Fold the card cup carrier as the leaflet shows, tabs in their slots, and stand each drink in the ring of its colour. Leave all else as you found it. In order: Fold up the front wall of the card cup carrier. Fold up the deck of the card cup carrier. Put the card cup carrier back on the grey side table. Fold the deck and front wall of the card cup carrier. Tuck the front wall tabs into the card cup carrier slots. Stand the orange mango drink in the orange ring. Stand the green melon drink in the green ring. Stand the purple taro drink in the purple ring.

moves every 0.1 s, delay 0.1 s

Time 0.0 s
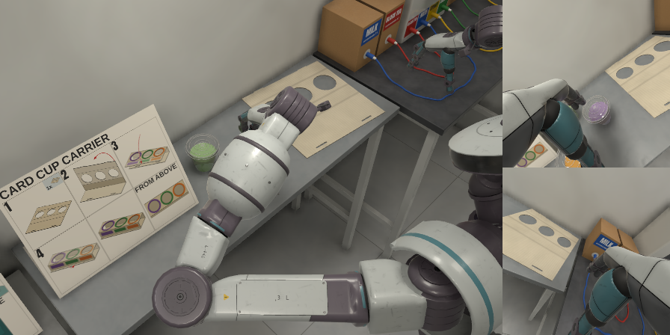C550 R637745550500600500443500582119t521486652i530630654m506630655e760671493 L514747480501600500557500418119t522514652i530370654m506370654e471736367

hold
R500498500 L500497500
R500492500e503500502 L500491500e502506506
R501484500e504496503 L501484500e504506509
R501477500e504490502 L501478500e505501510
R501473499e503485500 L501473500500500501500e505496512
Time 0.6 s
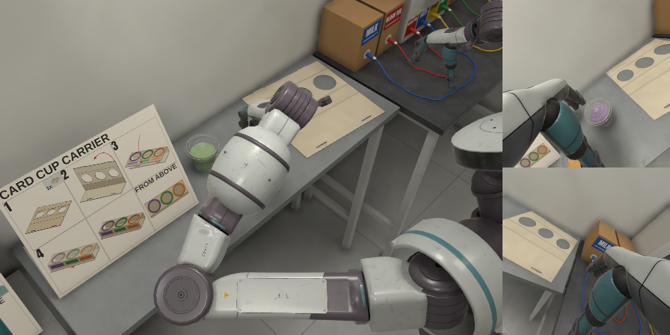C550 R637739550500600500443500582119t521486652i530630654m506630655e762669493 L514740480501600500557500418119t522514652i530370654m506370654e472737370

R500475499e502484500 L500476499e505493509
R499479500e501483500 L500480500e504491506
R499483501500500500500e501484500 L499482500e504490504
R500482501e501484500 L500481501e504489504
R500480500e501483500 L500481500e504488504
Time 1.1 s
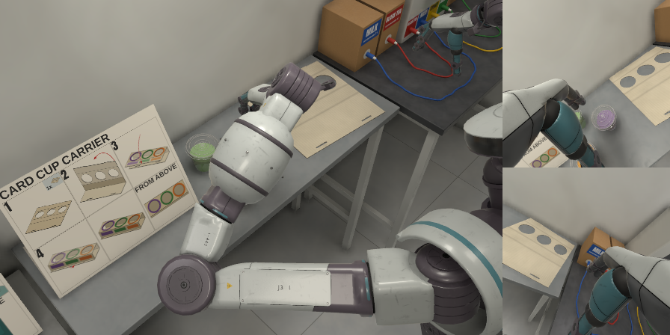C550 R637727550500600500443500582119t521486652i530630654m506630655e762660493 L514729480500600501557500418119t522514652i530370654m506370654e474732374

R500480500e501482500 L501481500e504489504
R500481500e501482500 L500481500e504489504
R500480500e501481500 L499480501e504489505
R500480500e500481500 L500480501e505490506
R500483500e500481501 L500483500e505492505
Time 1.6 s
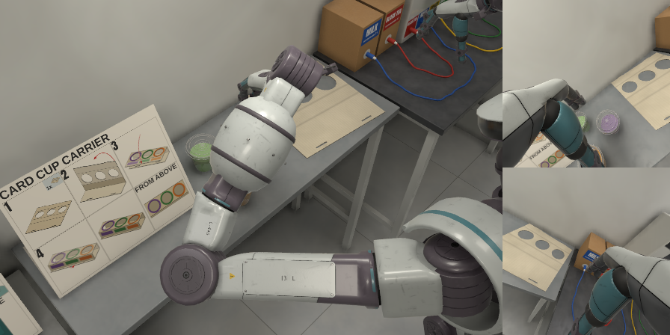C550 R637716549500600500443500582119t521486652i530630654m506630655e762650493 L514718480500600501557500418119t522514652i530370654m506370654e477727377

R500490500e500485502 L500490500e506496502
Re500494503 Le504503503
R499501501 L500501501499500500500
hold
L500498500500500500500
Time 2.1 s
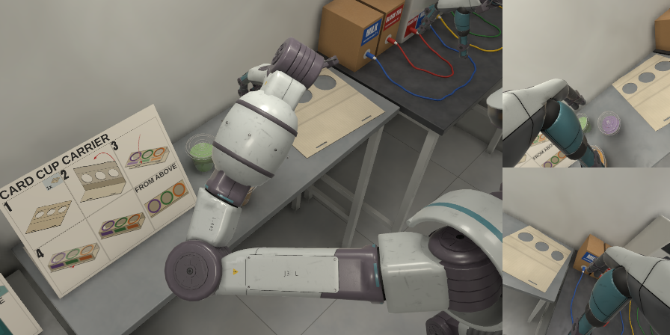C550 R637714550500600500443500582119t521486652i530630654m506630655e762646494 L514716480501600500557499418119t522514652i530370654m506370654e478727378

hold
L500499499 B498499500
B490496500
B476491500
B462486500
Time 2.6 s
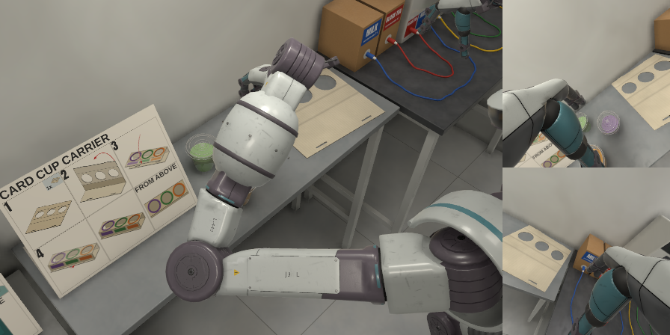C550 R639715548501600500443501582119t521486652i530630654m506630655e766646492 L516717478501600499557499418119t522514652i530370654m506370654e482727375

B454482500
R506496495 B454482499
B462485499
B476490500
B491496501
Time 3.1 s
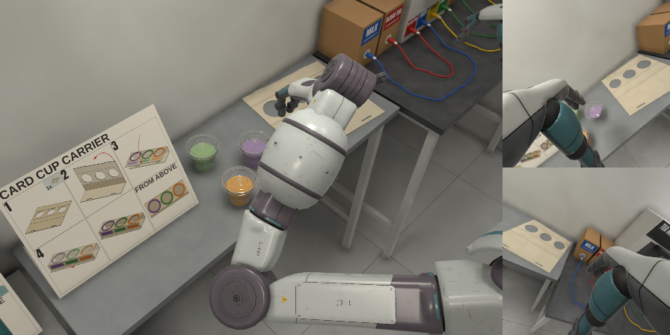C550 R661713534499600501443499582119t521486652i530630654m506630655e785647479 L538714464500600500557501418119t522514652i530370654m506370654e501727363

hold
hold
hold
hold
hold
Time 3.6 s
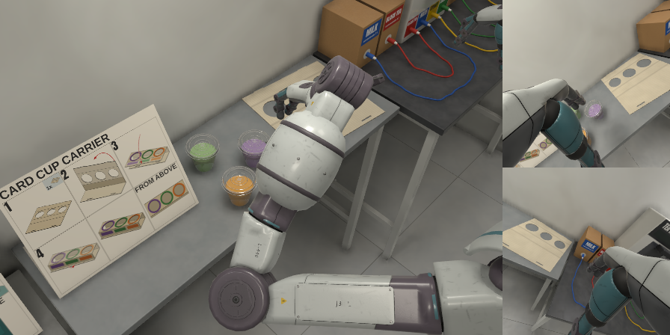C550 R659714535500600500443500582119t521486652i530630654m506630655e784646479 L536716465501600500557500418119t522514652i530370654m506370654e501727363

hold
hold
hold
hold
hold
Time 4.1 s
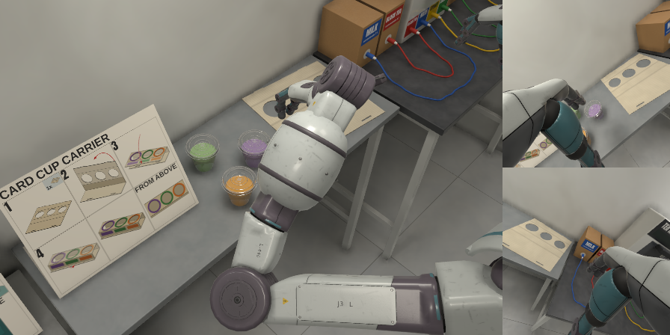C550 R659714535500600500443500582119t521486652i530630654m506630655e785646479 L536716465501600500557500418119t522514652i530370654m506370654e501727363

R501500500
R501500502
R503500504500501501500
R505500505500502501500
R508500507500503501500
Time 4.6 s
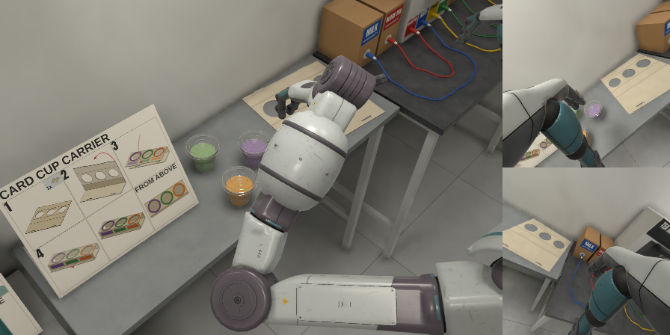C550 R661714536499600500444499583119t521486652i530630654m506630655e786648479 L537716465501600500557500418119t522514652i530370654m506370654e501727363

R510500510500503502500
R511501511500503502500
R513503513499504502500
R514504514499505502500e512523500
R515505515499505502500e511526501
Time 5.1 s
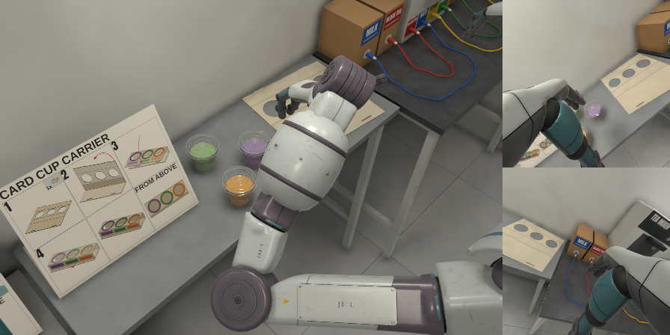C550 R667715543495600499451498587119t521486652i530630654m506630655e791657479 L537716465501600500557500418119t522514652i530370654m506370654e501727363

R515506516499505503500e511529501
R516508516498505503500e510530501
R515510516498506503500e509532502
R514512517498506503500e507534503
R511515517498505503500e504535505
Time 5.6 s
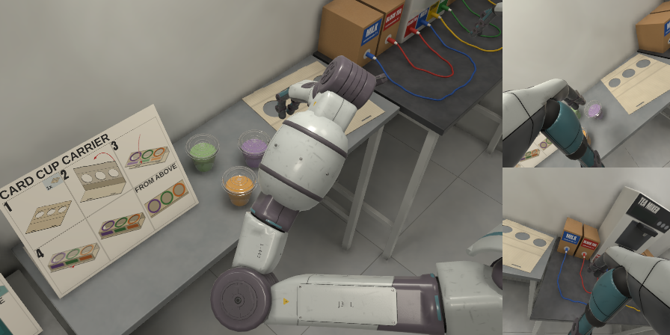C550 R674719551489599497459499591119t521486652i530630654m506630655e796675480 L537716465501600500557500418119t522514652i530370654m506370654e501727363

R509518516497504503500e501538507
R506519515496504503500e498540509
R502521514496504503500e496542511
R498523514496504502500e494544513
R493524513496503502500e490544513
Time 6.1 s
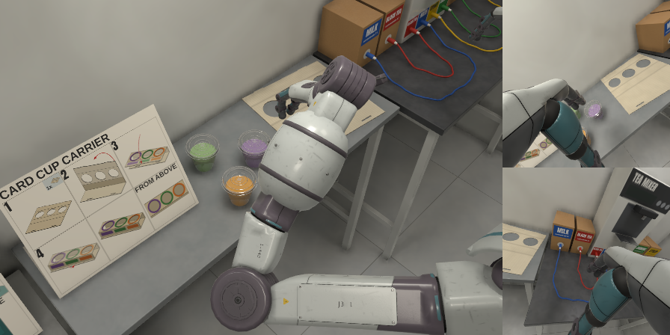C550 R677730558482598490466503594119t521486652i530630654m506630655e795696484 L537715465500600500557500418119t522514652i530370654m506370654e501726363

R488525511496501502500e485544515
R483526510496501502500e480543517
R477523508496500501500e477541518
R472523506496499501500e470538521
R467521505496498500500e468535521
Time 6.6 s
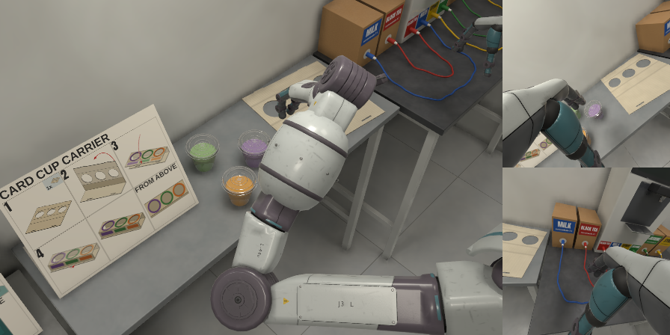C550 R666743563479596482467510594119t521486652i530630654m506630655e784718493 L537715465500600500557500418119t522514652i530370654m506370654e501726363

R462520503496498500500e464532522
R458516501497497499500e461528523
R455514499498496499500e460524522
R453511497498496498500e457520522
R452508495498495498500e455516521
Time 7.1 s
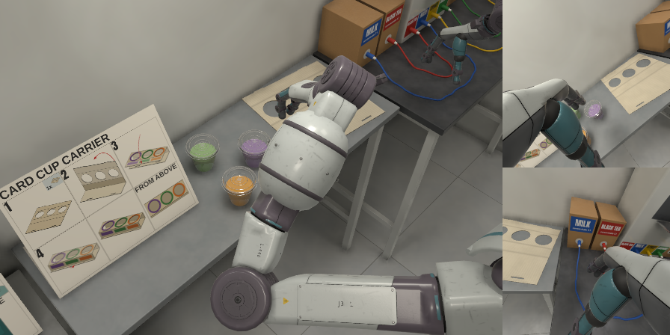C550 R644751563482595475461517591119t521486652i530630654m506630655e763733505 L537716465500600500557500418119t522514652i530370654m506370654e501726363

R450505493499495498500e455512520
R450503492500495497500e454508519
R450500490501494496500e453506518
R451497489502494496500e454501517
R453495488502494496500e455498515
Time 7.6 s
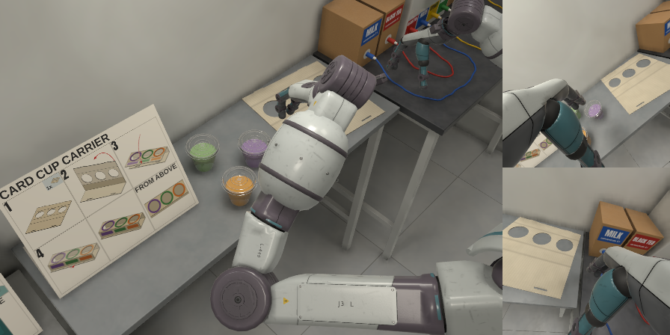C550 R618753558491596473453520586119t521486652i530630654m506630655e737737516 L537716465500600500557500418119t522514652i530370654m506370654e501726363

R455493487503495496500e457496513
R457492486503495497500e459495511
R460492485503495496500e461492510
R463490486503495496500e463490509
R466490487503495496500e465490507
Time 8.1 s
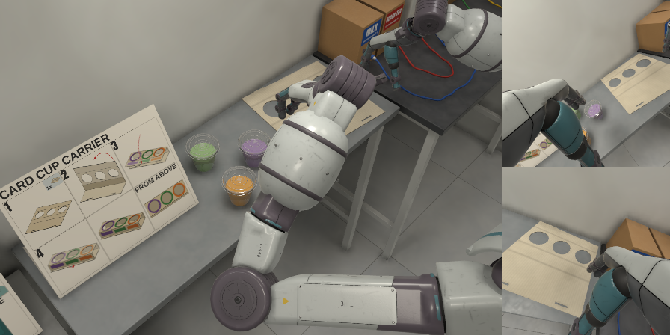C550 R596748551501597477447520582119t521486652i530630654m506630655e715733522 L537716465500600500557500418119t522514652i530370654m506370654e501727363

R470490487504496497500e468490505
R473490488504497497500e472490504
R476492488503497497500e475490503
R480493490503497497500e478491502
R483492492503498498500e482492502
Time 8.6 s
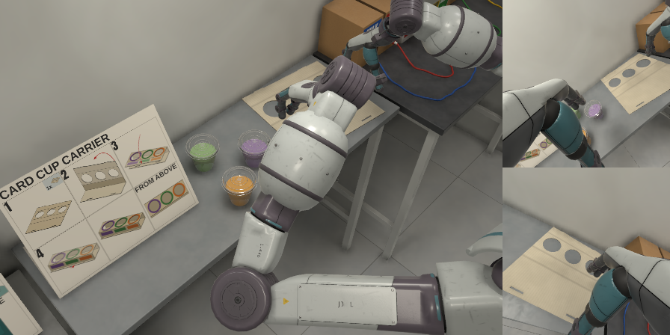C550 R582744546508598483443518580119t521486652i530630654m506630655e700727524 L537716465500600500557500418119t522514652i530370654m506370654e501726363

R487495493502498499500e486494501
R490495495502499499500
R493496497
hold
R499500499500499500500
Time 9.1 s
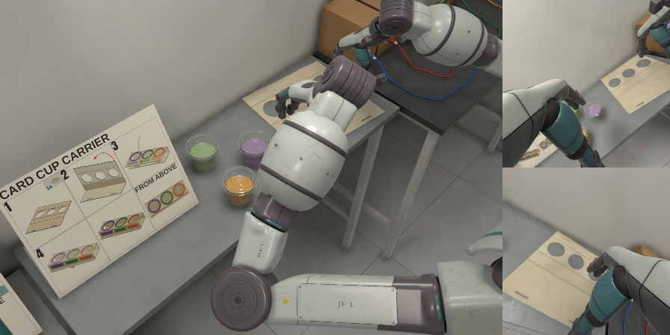C550 R577742543510598486442517579119t521486652i530630654m506630655e695725524 L537716465501600500557500418119t522514652i530370654m506370654e501726363

hold
hold
R497503502t500502501i500498501m500498500 L509507505502500501500e498493497
R494506505499500499500t500505501i500495501m500494500 L518516511504500503500e496485495
R491509507498500498500t500508501i500492501m500491500 L528525518506500505500e498491503
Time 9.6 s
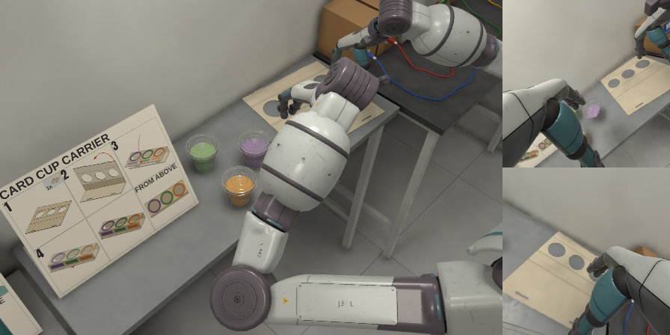C550 R576743544511598485441518579118t521489653i530627654m506628654e693726524 L540719467498600502558503418119t522514652i530370654m506370654e500723362

R488511509498500498500t500510501i500490500m500490500 L536531524508500505500e504508516
R485514511498500498500t500511500i500490500m500489500 L542536527509500505500e511521528
R483515514497501498500t500511500i500490500m500489500 L544537528509500506500e514526533
R481517514497500498500t500511500i500490500m500489500 L544538527509500507500e516528535
R480519514497500498500t500510500i500489500m500489500 L543538526509500507500e519529535
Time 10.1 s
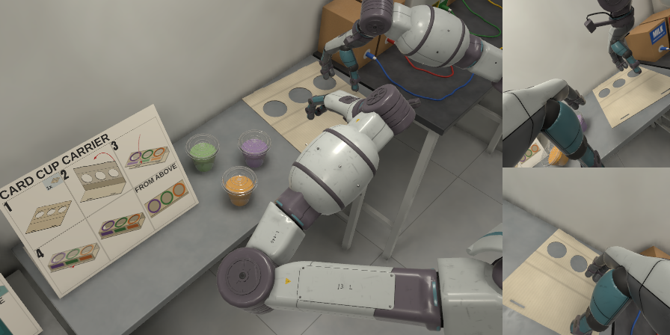C550 R568750550515597480442525578085t522505653i530611655m506611654e683726523 L561737481487598517557521420119t522514652i530370654m506370654e505733376

R480520514497500498500t500505500i500496500m500495500 L543537526509500506500e522529535
R480519515498500498500t500503500i500496500m500496500 L543537527509500506500e524528535
R480519515498500498500m500499500 L544538527510500507500e526528534
R480519515497500498500t500509500i500493500m500496500 L544538527510500507500e530531533
R481518514498500499500t500501500i500499500m500499500 L543538527509500506500e535536530
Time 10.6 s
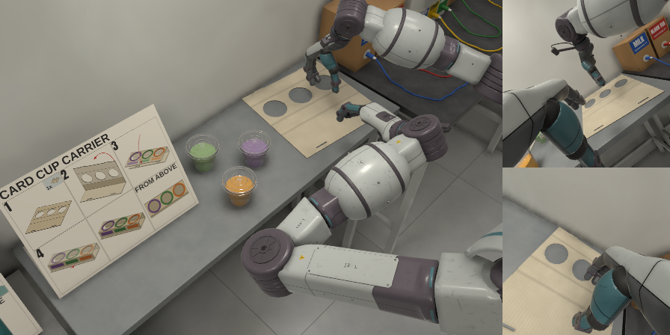C550 R558760558520594473444533576070t522512653i530603655m506604655e669726519 L584756496476591533554541426119t522514652i530370654m506370654e519748395

R483516512498500499500t500505500i500496500m500497500 L542538527509500506500e536533528
R486513510499500499500t500497500i500503500m500501500 L541536526509500507500e533526527
R488510508499500499500i500502500 L538533524508500506500e531520525
R492508506m500501500 L530526519507500504500e525515518
R494505505500500500500 L520518512505501503500
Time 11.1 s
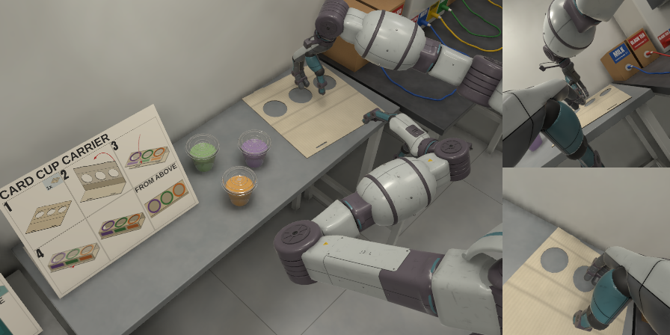C550 R551767563522593470445537574069t522513653i530603655m506603655e658724516 L604773510466582545549557434119t522514652i530370654m506370654e536761409

R497504502 L510510506
L503503502
hold
hold
R500506497496500506500 L500503500501500501500
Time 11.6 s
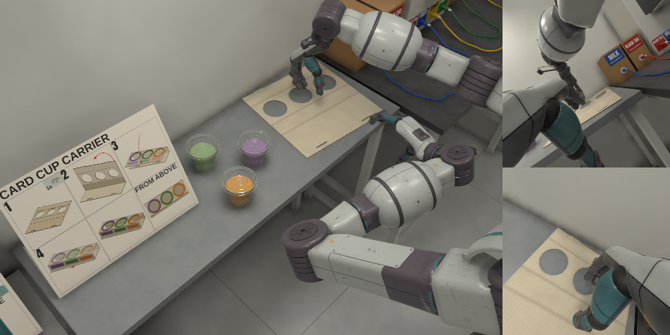C550 R550768563522593470445537574070t522513653i530603655m506603655e657724515 L606775512465581547548559435119t522514652i530370654m506370654e538763410

R499511494491500511500 L501506500503500502500
R501516493490501513500 L502509500504500503500
R502516492491501512500 L501509501504500503500
R507513488493500509500 L501510501504500503500e501502499
R510507484 L501510501504500503500e501502500
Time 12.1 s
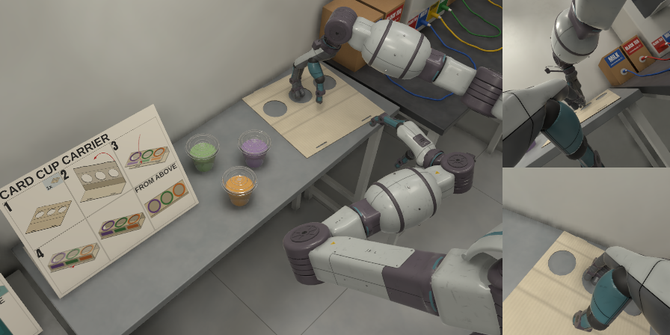C550 R550775558504590457438536569070t522513653i530603655m506603655e667736516 L606779512462576552545565439119t522514652i530370654m506370654e539765409

R516503481499500502500 L502510500505500503500e502503499
R520502478 L502511500505500503500
R523500477e531510503 L501510500504500504500
R523500476e530508503 L501510501504500504500
R522500478 L501510501505500503500
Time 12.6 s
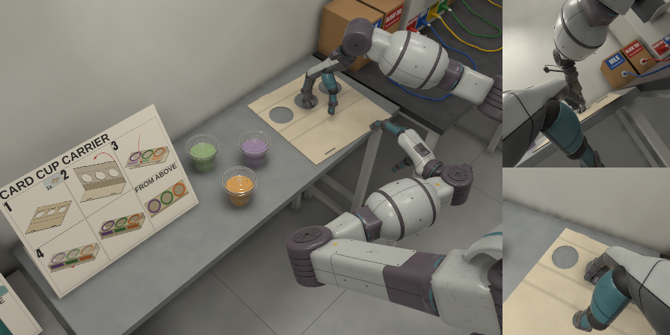C550 R560775546502590457437535569070t522513653i530603655m506603655e683742517 L607784513457569558541573445119t522514652i530370654m506370654e540766408

R518501481 L501511501505500503500
R510500489 L501511500504500504500
R503500498499500499500 L502511500504500504500
R496499507500500498500 L501510501504500503500e503502502
R492496514502500496500 L501509501504500502500
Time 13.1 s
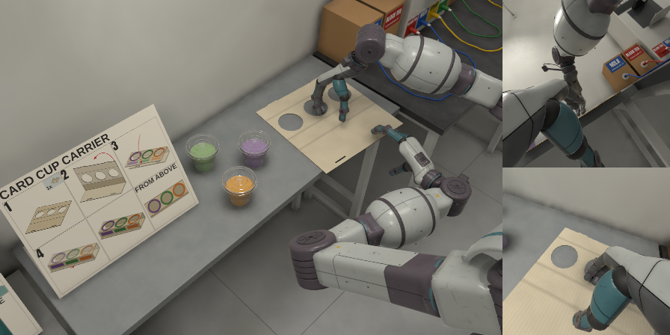C550 R565775542503590456437536569070t522513653i530603655m506603655e687744517 L608790513453561564536579451119t522514652i530370654m506370654e542769408

R493490519505500493500 L500507501503500502500e504506497
R495486522507500490500 L501506500502500502500e505510494
R495488524505500492500 Le503507496
R493495529503500495500 L500502500
R491500541502500495500
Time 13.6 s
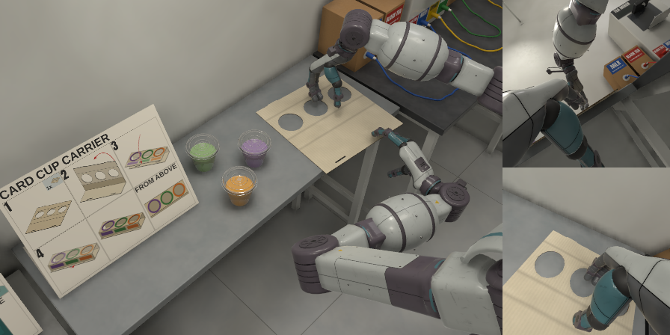C550 R562771555515592463442538572070t522513653i530603655m506603655e675734519 L608792513451558566534582454119t522514652i530370654m506370654e544772406

R488500551502500494500
R487500550502499494500 L500500500
R488500544503499495500
R491503535503500496500
R493510524
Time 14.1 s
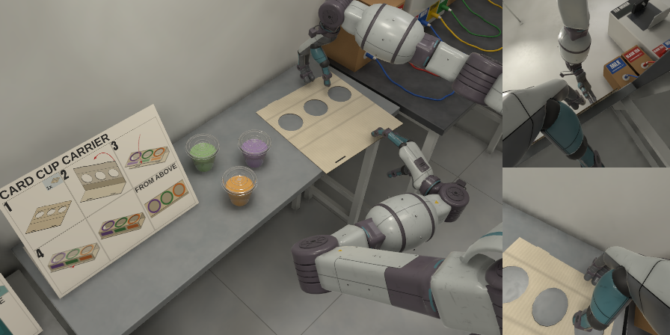C550 R557771579524590464446543572070t522513653i530603655m506603655e651719514 L608792514451558566534582454119t522514652i530370654m506370654e544772406

R495512514503500499500
R497507507
hold
R500500500
hold
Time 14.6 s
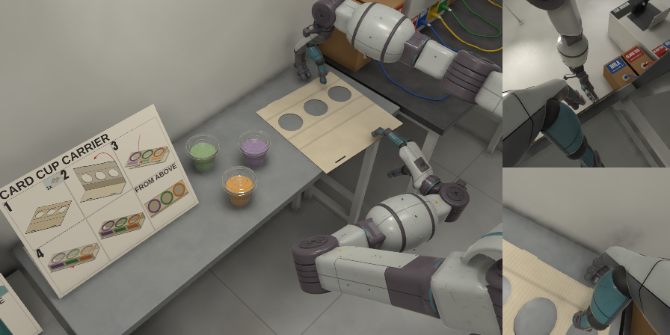C550 R556773583525591466446542573070t522513653i530603655m506603655e645717511 L608792514451558566534582454119t522514652i530370654m506370654e544772406

R498501498500499500500 L499504500
R493501496500498500500 L498510499500498500500
R492500495 L498514498
R495500496500499500500 L499513499e503504498
R500502499 L499511499e502501499
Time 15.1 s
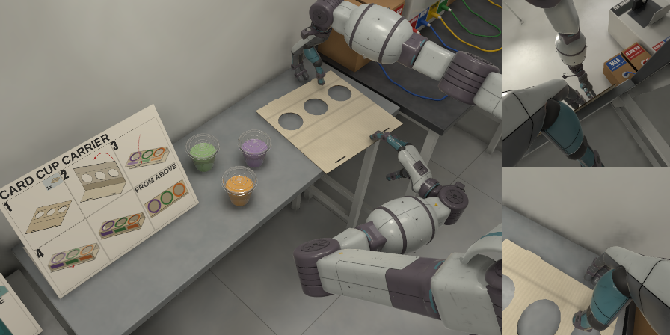C550 R553774581526591467445542572070t522513653i530603655m506603655e643717510 L607796513450557565535582455119t522514652i530369653m506369654e545774405

R501503500 L500508500
R502502498 L500506500m500503501
R505502494 Li500504501m500505501
R508502490e524511511 Li500505502m500506501
R510502489t499500500 L499503501i500506502m500507501
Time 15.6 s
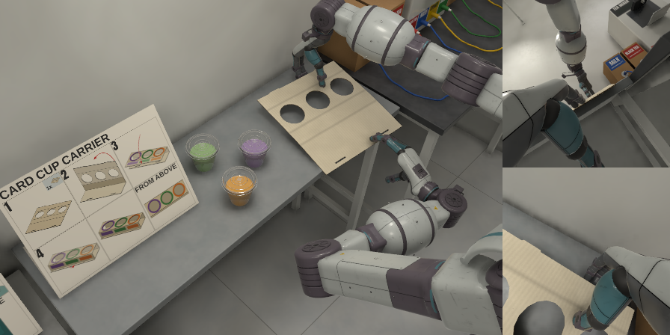C550 R556774578526591467445542572070t522513653i530603655m506603655e649720513 L607798513450556565534583455119t522514652i530367652m506366653e545774405

R509501490 Lm500508502
R505501493 Li500507502m500508502
R502501497 L498499501i500507502m500509502
R500501499 L497490503
L490485512i500506502m499508501e494490505
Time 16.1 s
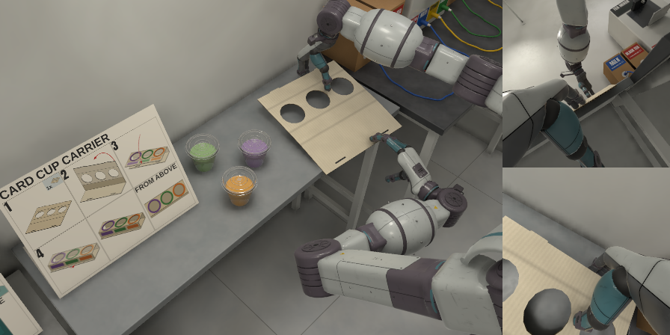C550 R558775575526591467445542572070t521512653i530603655m506603655e656723515 L607796513450557565534582455119t522514652i530372654m506372655e545774405

Rt501500500 L480485526i500502501e491485508
R500501500 L476492530i500497500m500499500e493486507
R500504500 L482501522i500496499m500495499e496493504
R500505500 L490509512i500497499e500499501
L497516504m500496499e503505498
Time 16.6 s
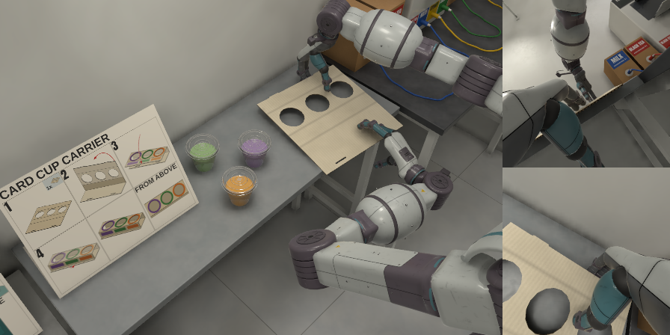C550 R558775575525591467445542572070t521512653i530602655m506603655e656723515 L598794525450558564535582454119t522514652i530371654m505371654e542769408

L500515501e504505498
hold
Ri501501500 L499507501
L499506501i500505502m501505502
Li500506502m501506502
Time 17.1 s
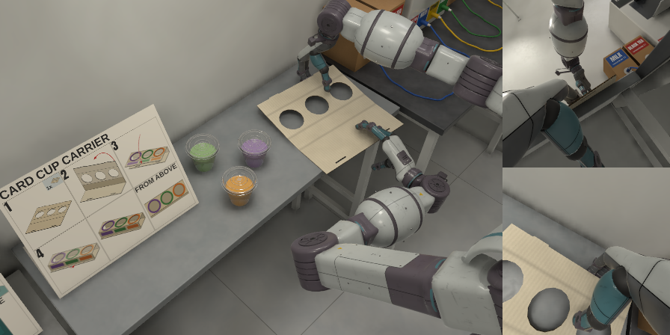C550 R558775575525591467445541572070t521512653i530603654m506603655e656723515 L598797525449556566534583456119t522514652i530366652m505365653e543770408

R501504500502500502500i500502500 L499508501i500507503m501507502
R502505498508500506500 L499515501i500508503m501508502
R504506497512500509500 L500517501i500510503m501509502
R505506496513500510500 Li500512504m501512503
R504505497513500511500 L499513501i500515505m501515504
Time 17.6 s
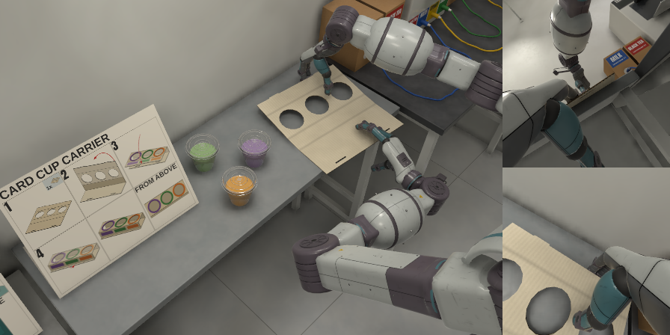C550 R559777574514597482441523577072t521512653i530607654m506603655e671732518 L598798525449554566534584457119t522514652i530362650m506361652e544771407

R504505496513500511500i500497500 Li500518506m501517504
R505504495513500511500 Li500519506m501519504
R506504494514500511500t500501500i500497501e537516501 Li499521507m501521504
R507504493514500511500t500504500i500494501m500498500 Li499522507m501522504
R509504490514500511500t500508500i499491501m500497500 L499513501i499523507m501523504
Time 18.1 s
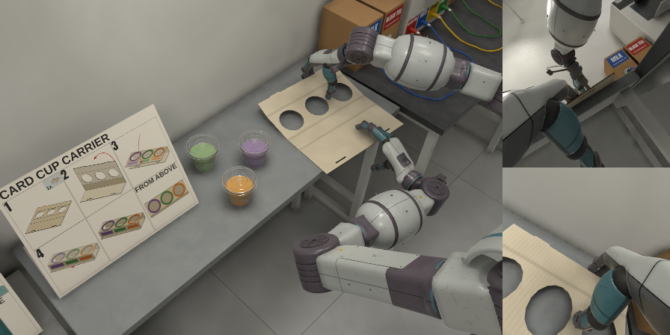C550 R560776573496600506440493579073t522515653i530612654m506604655e689739519 L598798525448554567533584458119t522514652i530364651m506363653e544771407

R512505486514500511500t500510499i499486500m500495499 Li499523507m501523504
R515506482512499509500 Li499524507m501524504
R516506480507499506500t500503500i499485500 Li500525507m501524504
R515505482t500490501i500489501m500498500e522507497 Li500525507m501524503
R506505488i500491501m500496500e509502499 Lm501524503
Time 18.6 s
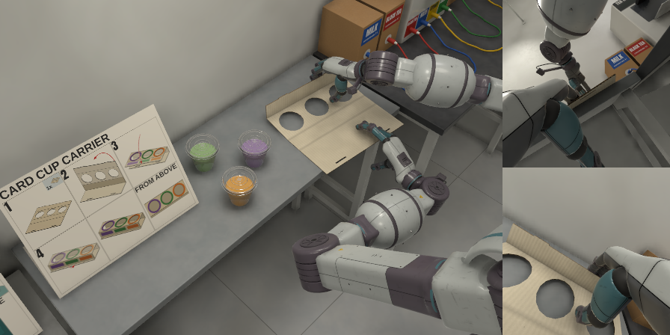C550 R566775565483596521441473576065t522522653i530608654m506608655e704746517 L598797525448553567533585459119t522514652i530367652m506366654e544771407

R492505496e493500500 Li500525506m501525502
R479505501i500489500m500492499
R471504503500500500500i500490500m500492499 Li500526506m501525502
R469504504i500491500m500493499 Lm501525502
R469505504t501500500m500496499 Lm501526502
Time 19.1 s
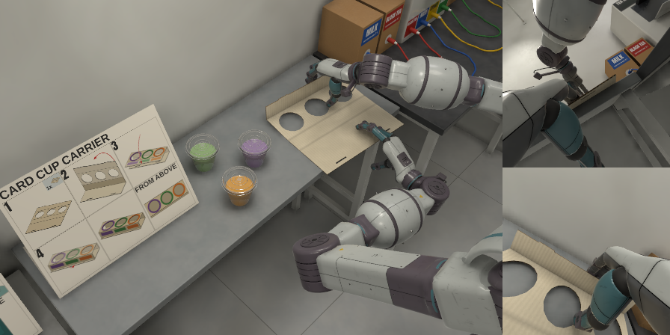C550 R557776565483596521442473577067t521513653i529600655m506601654e694747517 L598797525448553567533585459119t522514652i530368653m506367654e544771408

R473505506i501497500m500501500 L500508500i499527506e497498500
R479505509m500504501 L500491500m501526502e493492502
R483503514i501501500m500504501 L499485501m501525501e493491501
R484502517502500501500i500505500 L498492501m501517500e496495500
R482502520t500501500 L495500503i500508501m501508500e497497500
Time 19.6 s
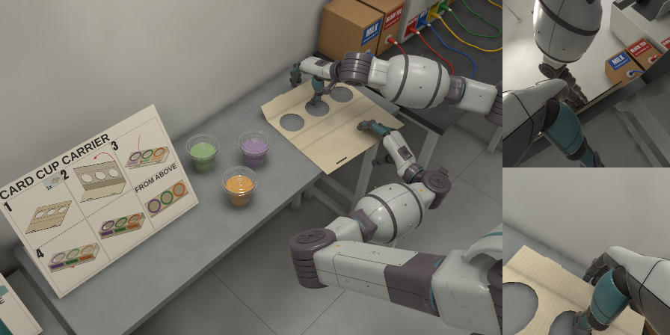C550 R546777571483596522442473576068t521512653i530599655m506603655e683745516 L597791525449556565534583456105t522514652i530387658m507389656e542768409

R481502521502500501500i499504500 L492503506i500502501m501500500
R480503522502500502500 L490504508i500498500m500496500
R480504521503500502500t501510501i500501500e481494497 L491504508i500495499m499493500
R486504516t502511501 L493503506i500493498m499494500
R493504508t502511501 L494501505i500493498m499492499
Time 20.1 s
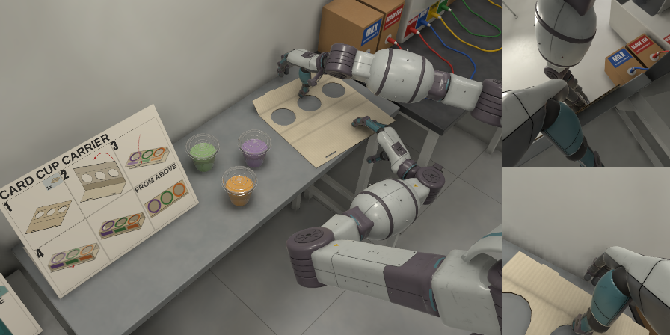C550 R536776581482596523442471576071t521511653i530603655m506603655e672741515 L593792529450557565535582455111t522514652i530382657m506382656e540767408

R500502501499500500500t502507500 L496507503i500491498m500489499
R505501497494500496500 L498516502i500492498m500490499e503505499
R506500496493500495500 L500519500i500494498e504505499
Rt499497500 Li500498499m500498499
R500500499499500499500t499495500
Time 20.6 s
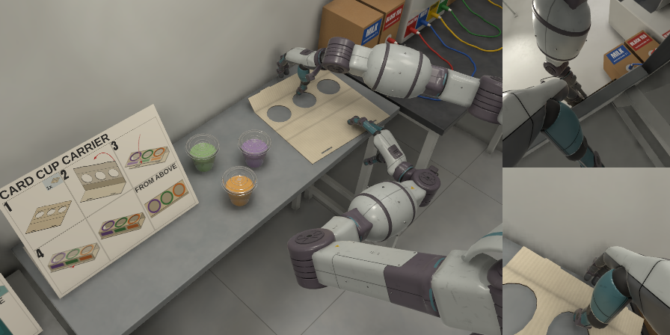C550 R538776579487598517441479578066t522516654i530603655m506603655e671739515 L592796529450556565534583455119t522514652i530366652m506366654e541768408

Li500504502m500504501
Li500506502m500506501
Li500507503
Li500508503m499508502
R500501501 Li500508503
